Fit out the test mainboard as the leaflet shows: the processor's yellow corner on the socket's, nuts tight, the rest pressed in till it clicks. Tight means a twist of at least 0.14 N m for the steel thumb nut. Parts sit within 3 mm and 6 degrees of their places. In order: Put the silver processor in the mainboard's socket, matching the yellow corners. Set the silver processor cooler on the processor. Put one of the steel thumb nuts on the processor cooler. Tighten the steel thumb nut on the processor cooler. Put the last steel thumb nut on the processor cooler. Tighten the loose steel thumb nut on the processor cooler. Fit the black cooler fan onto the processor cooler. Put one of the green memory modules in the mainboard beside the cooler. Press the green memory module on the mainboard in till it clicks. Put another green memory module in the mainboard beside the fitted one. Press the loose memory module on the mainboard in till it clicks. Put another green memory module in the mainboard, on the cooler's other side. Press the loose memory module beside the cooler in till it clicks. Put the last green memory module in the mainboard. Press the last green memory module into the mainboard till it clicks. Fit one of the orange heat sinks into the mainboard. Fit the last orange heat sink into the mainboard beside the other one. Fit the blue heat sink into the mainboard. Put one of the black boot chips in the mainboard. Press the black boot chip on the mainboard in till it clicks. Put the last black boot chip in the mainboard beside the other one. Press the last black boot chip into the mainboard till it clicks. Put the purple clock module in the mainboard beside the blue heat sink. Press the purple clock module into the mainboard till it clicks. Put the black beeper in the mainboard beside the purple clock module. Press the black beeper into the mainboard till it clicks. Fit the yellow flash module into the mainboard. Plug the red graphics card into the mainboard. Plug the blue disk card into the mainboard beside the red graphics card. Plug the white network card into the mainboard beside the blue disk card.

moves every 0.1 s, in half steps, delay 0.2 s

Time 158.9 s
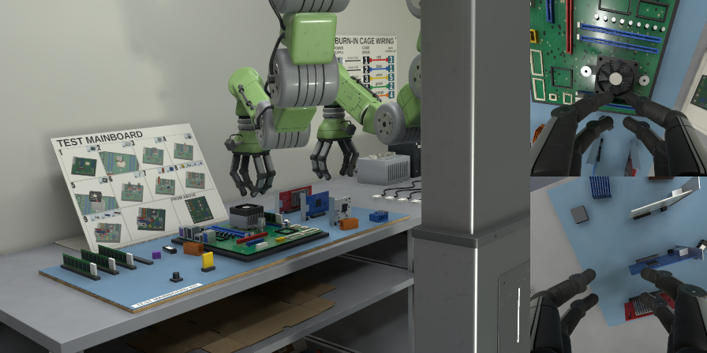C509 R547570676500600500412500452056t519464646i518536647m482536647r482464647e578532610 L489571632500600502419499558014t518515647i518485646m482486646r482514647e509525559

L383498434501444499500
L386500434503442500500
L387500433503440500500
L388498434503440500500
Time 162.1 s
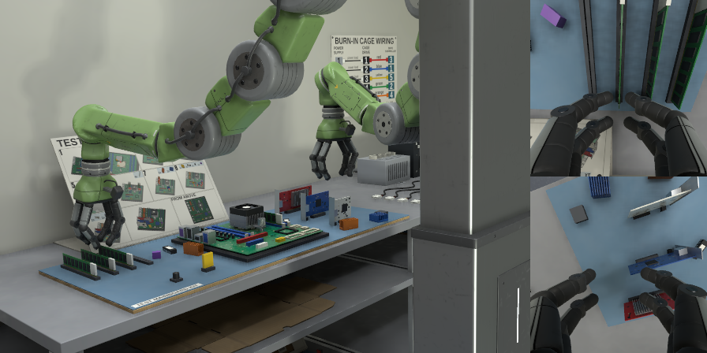C509 R546570676500600500412500452056t519464646i518536647m482536647r482464647e578532610 L406587588493600507429500429014t518515647i518485646m482485647r482515647e475526541

hold
hold
Lt500497500i500503500m500503500r500497500
Lt500495500i500505500m500505500r500495500
Lt500495500r500495500
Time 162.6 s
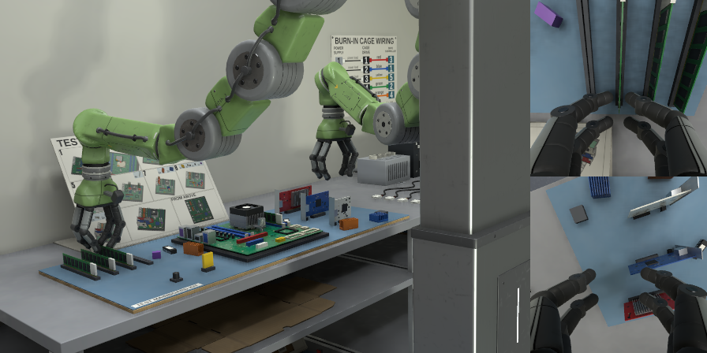C509 R546570676500600500412500452056t519464646i518536647m482536647r482464647e578532610 L406589588493600507429500429014t518515647i518485646m482485647r482515647e475526541

Lt500495500i500505500m500505500r500495500
Lt500495500i500505500m500505500r500495500
Lt500495500i500505500m500505500r500495500
Lt500497498i500504498m500504498r500496498
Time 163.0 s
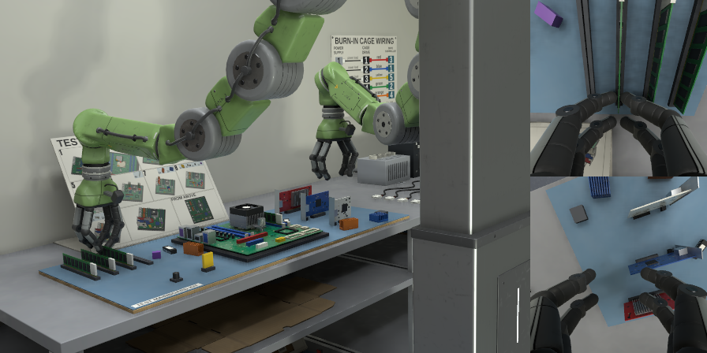C509 R546570676500600500412500452056t519464646i518536647m482536647r482464647e578532610 L406589588493600507429500429003t518509647i518490647m482491647r482509647e475526541

L501500499t500491495i500514493m500512493r500487493
Lt500485491i500523486m500521487r500479487
Lt500483490i500525485m500523486r500477486
Lt500483491i500524486
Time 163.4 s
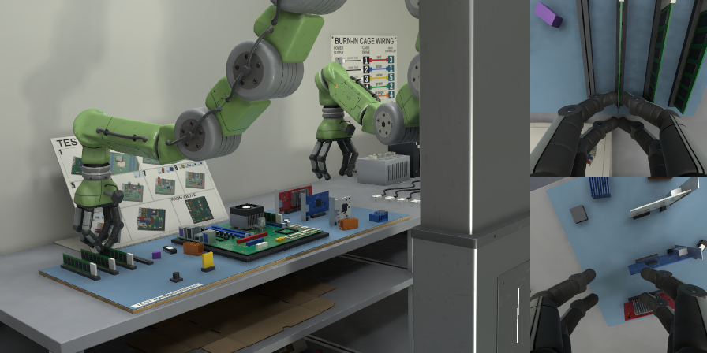C509 R546570676500600500412500452056t519464646i518536647m482536647r482464647e578532610 L406589588493600507429500429000t518507646i518492646m482494645r482506646e475526541

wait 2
L501494499
L501490499
L501482499
L503472497
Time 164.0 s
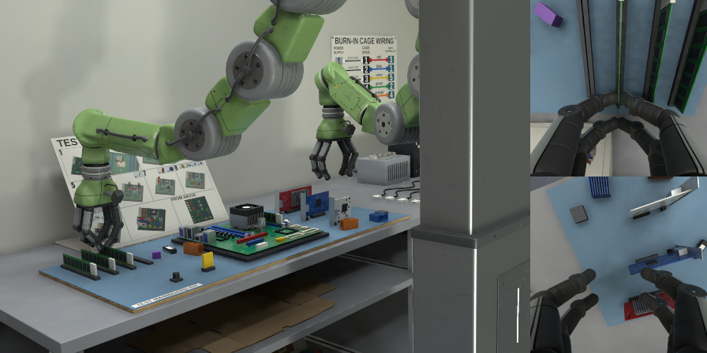C509 R546570676500600500412500452056t519464646i518536647m482536647r482464647e578532610 L406589588493600507429500429000t518506646i518493646m482495645r482505645e475526541

L504452498
L507432501
L513416510
L524416515
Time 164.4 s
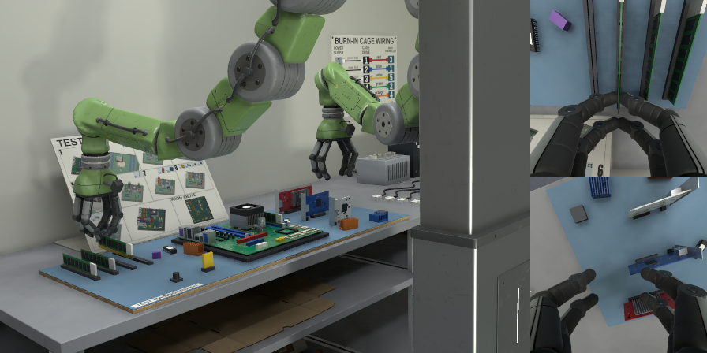C509 R546570676500600500412500452056t519464646i518536647m482536647r482464647e578532610 L407581588493599507429500429000t518506646i518493646m482495645r482505645e475526541

L542438529
L560470544497500500500
L582490559
L596496570497500500500
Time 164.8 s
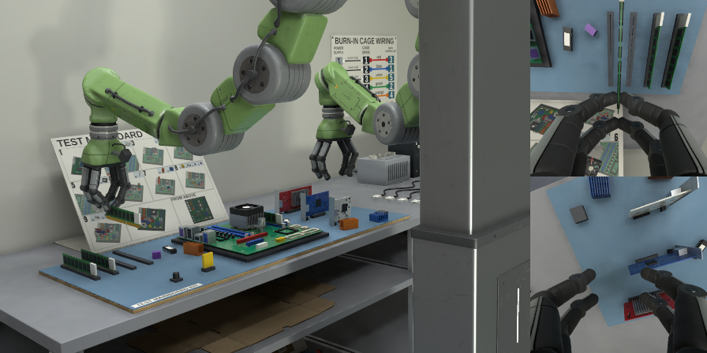C509 R546570676500600500412500452056t519464646i518536647m482536647r482464647e578532610 L413567593492599507429499429000t518506646i518493646m482495645r482505645e477524543

L603498574
L605500576497502500500
L605500576
L605498576497500500500
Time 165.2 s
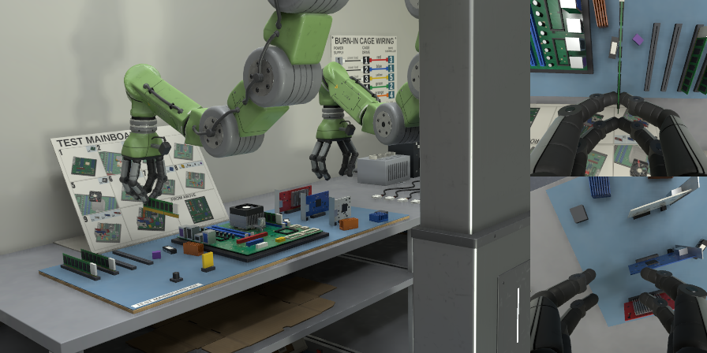C509 R546570676500600500412500452056t519464646i518536647m482536647r482464647e578532610 L432567608491599505429498429000t518506646i518493646m482495645r482505645e486526548

L605498576
L603498574
L605498576500500500500
L603498574
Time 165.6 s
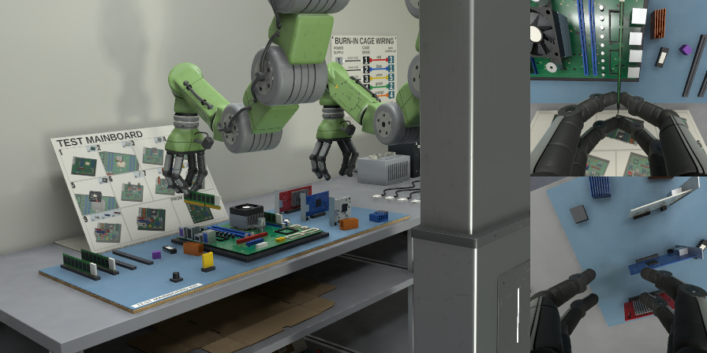C509 R546570676500600500412500452056t519464646i518536647m482536647r482464647e578532610 L454567624491600503429496429000t518506646i518493646m482495645r482505645e495526556

L603498574499502499500
L600498572499502499500
L586502560500500500500
L569512547
